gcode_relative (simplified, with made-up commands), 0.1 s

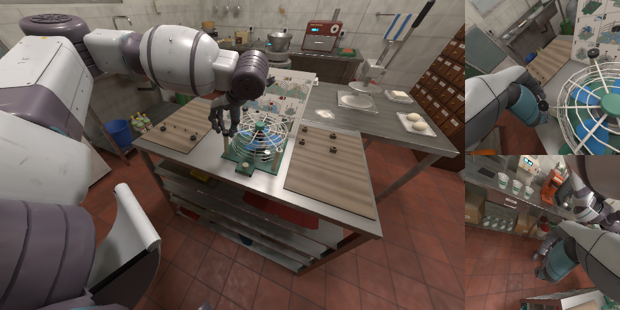R 620 -439 285, 0 0 -100, -100 9 0, 36, tips 21 30 153, 30 86 155, 6 86 155. L 545 422 144, 0 -1 -100, 3 -100 1, 34, tips 21 -31 153, 29 -85 154, 6 -85 155. Base. Head 45 45. Camera 215 58 494, 50 50 -70, 71 -71 0

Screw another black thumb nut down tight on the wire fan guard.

T1 G91 G1 X0.0 Y0.0 Z0.0 A0.0 B0.0 C0.0 S35.6
T2 G91 G1 X-0.2 Y0.6 Z0.0 A0.2 B-0.1 C7.1 S31.2
T2 M100 (thumb) 0.1 -1.9 0.0
T2 M100 (index) 1.0 1.9 0.0
T2 M100 (middle) -0.3 2.8 0.0
